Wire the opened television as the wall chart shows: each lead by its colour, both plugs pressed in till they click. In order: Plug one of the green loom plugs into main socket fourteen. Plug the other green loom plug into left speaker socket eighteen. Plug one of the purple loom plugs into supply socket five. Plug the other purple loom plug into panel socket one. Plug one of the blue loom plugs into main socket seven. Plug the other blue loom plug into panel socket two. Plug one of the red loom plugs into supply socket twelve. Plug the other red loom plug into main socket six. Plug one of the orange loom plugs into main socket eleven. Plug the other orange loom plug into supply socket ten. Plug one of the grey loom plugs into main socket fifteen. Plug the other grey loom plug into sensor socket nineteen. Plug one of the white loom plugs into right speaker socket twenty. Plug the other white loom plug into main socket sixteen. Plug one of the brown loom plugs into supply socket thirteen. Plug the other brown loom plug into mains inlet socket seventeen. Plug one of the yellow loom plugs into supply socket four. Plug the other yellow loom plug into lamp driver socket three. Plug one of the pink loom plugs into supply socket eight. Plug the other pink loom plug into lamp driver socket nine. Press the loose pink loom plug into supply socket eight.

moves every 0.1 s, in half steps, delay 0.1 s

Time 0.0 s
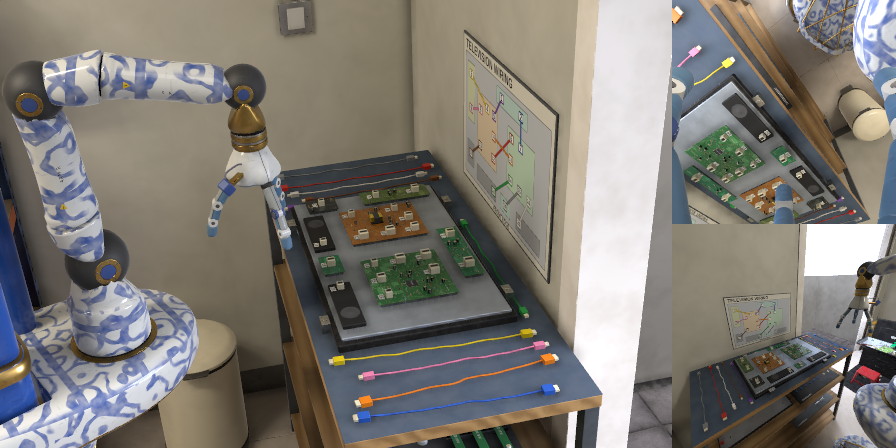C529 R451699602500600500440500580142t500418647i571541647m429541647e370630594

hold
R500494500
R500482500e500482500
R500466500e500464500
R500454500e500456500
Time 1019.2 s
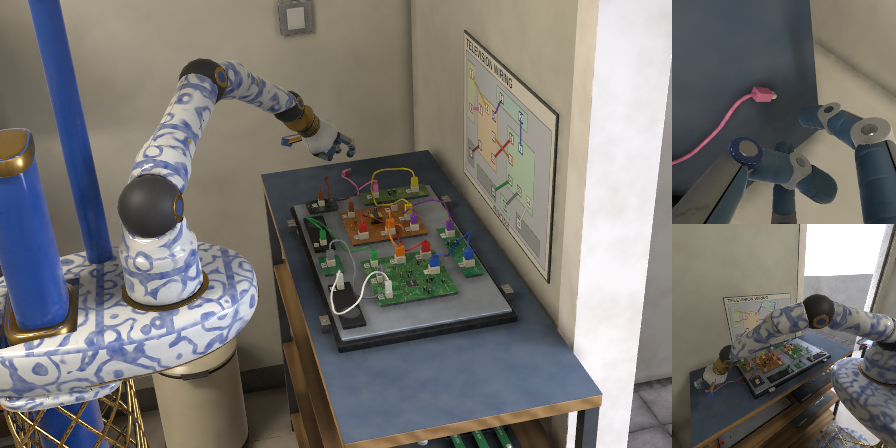C529 R483753782543575550551434555033t500528602i519511647m481511646e420666690

R503534500
R503542500501500499500
R503542500
R501534501
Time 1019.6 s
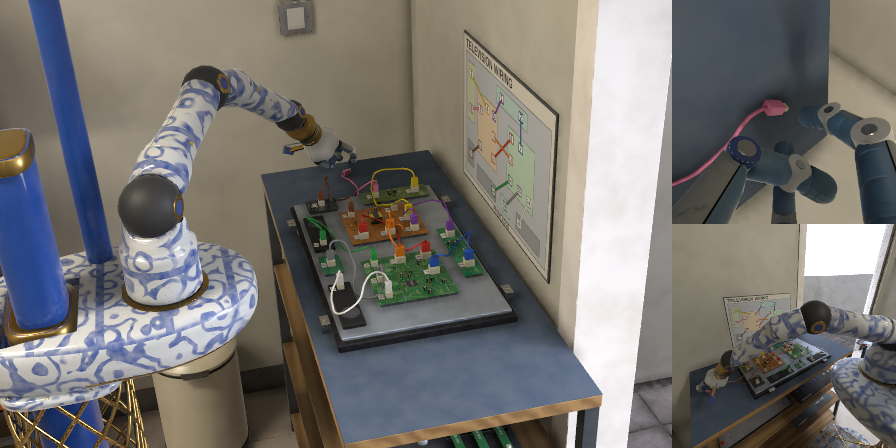C529 R484760782544575550551434555033t500528602i519511647m481511646e421671691

R501522499
R501512499
hold
R500500500
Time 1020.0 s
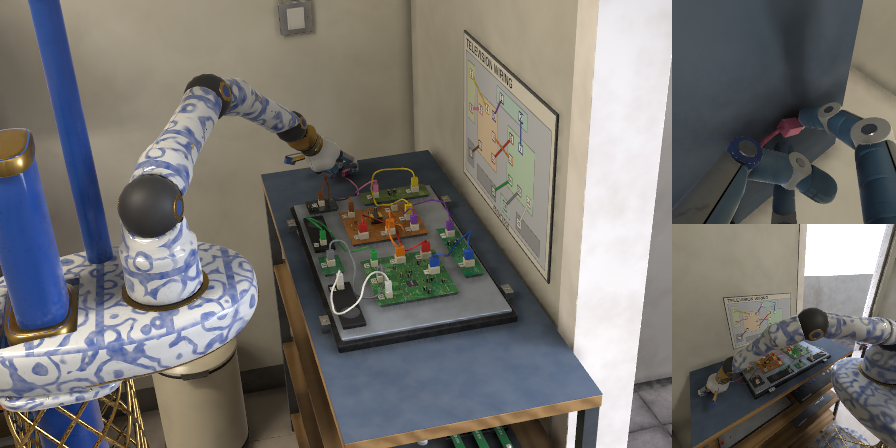C529 R484766782544575550551434555033t500528602i519511647m481511646e421675692

hold
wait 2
R497500500
hold
hold
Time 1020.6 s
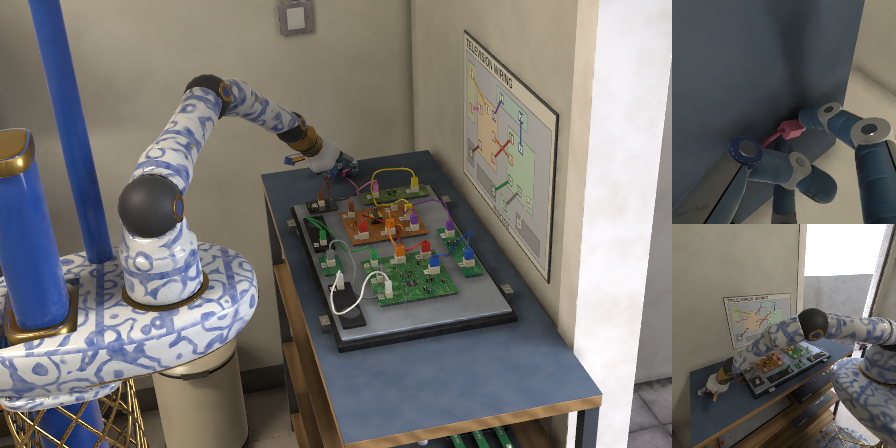C529 R484766782544575550551433555033t500528602i519511647m481511646e421675692

hold
Ri492495501m508495501
hold
Ri491495500m509495500
Ri488493497m510494498
Ri487492495m512493496
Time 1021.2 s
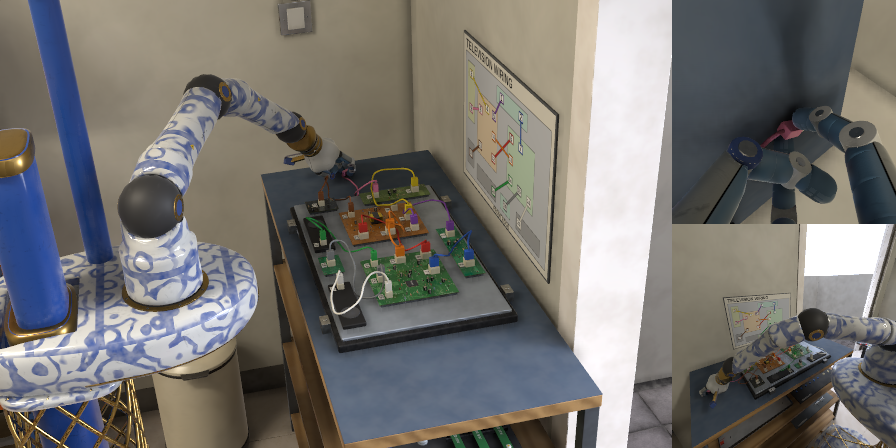C529 R484766782544575550551433555022t500528602i513508648m488507648e421675692

Rm512493495
Rm513493494
hold
hold
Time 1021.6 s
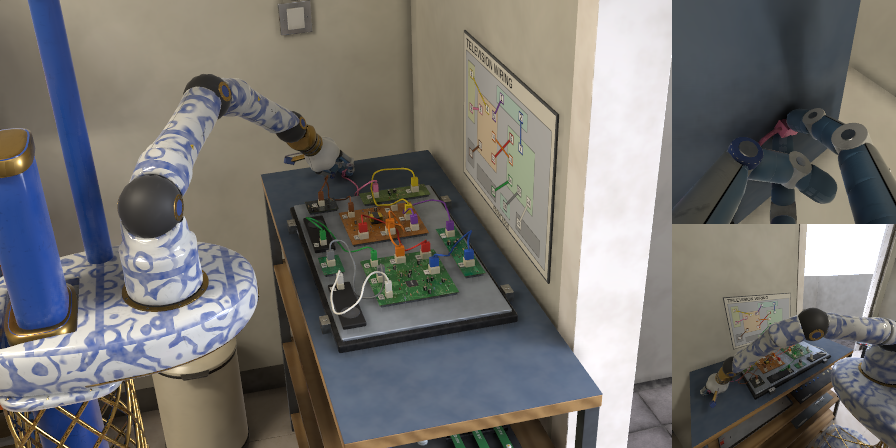C529 R484766782544574550550433555019t500528602i511505648m489505648e421675692

R499488499i489496495
R499472499
R500464500
R501466499
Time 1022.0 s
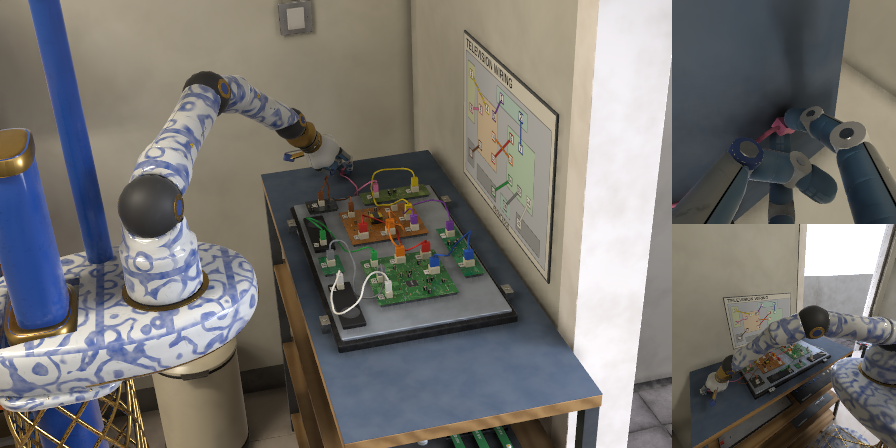C529 R484763782544574550550433555017t500528602i511503648m490502647e421672692

R500480500
R500492500
hold
hold
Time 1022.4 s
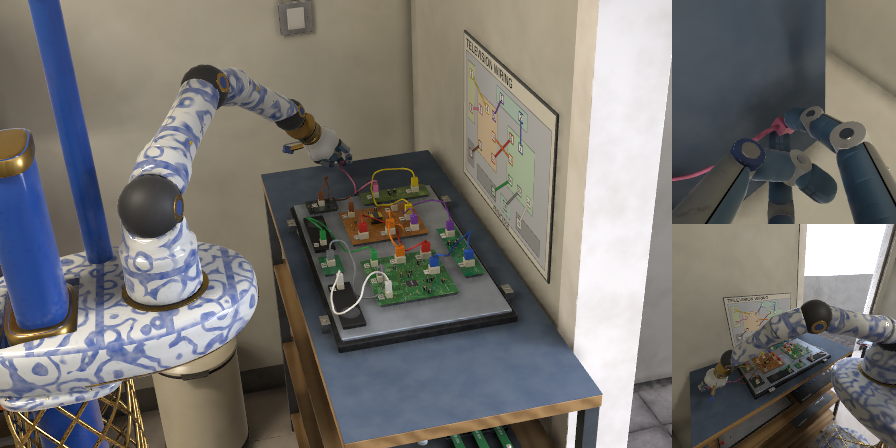C529 R484758782544575550551433555017t500528602i511503648m490501647e421669691

R501488496496494496500
R504474490491488492500
R508454483484482485500
R512434478475472477500
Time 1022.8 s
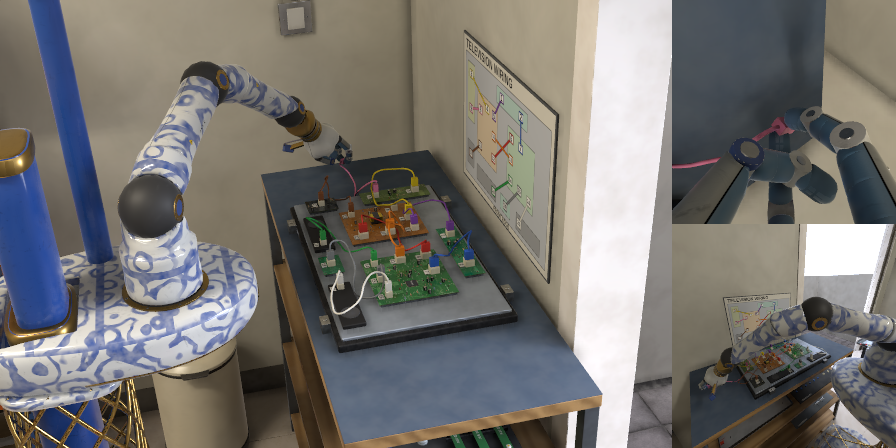C529 R484755781544575550546434559017t500528602i511503648m490501647e421667690

R513422471468464470500
R514420467463462469500
R515434465462462471500
R517452464462460471500
